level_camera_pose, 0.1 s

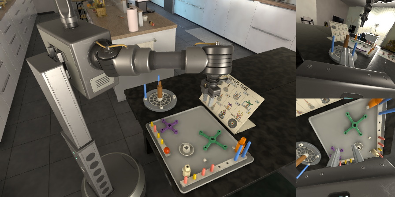R 295 676 768, 0 100 0, 33 0 -94, 38. L -186 765 1268, 88 0 -47, -47 0 -88, 0. Base. Camera 1753, -3 64 77, 100 5 0
R574669442500600500533500406038 L453691567588500453453500412000 B500500500

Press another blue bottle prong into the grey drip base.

R583672430500600500533500406038
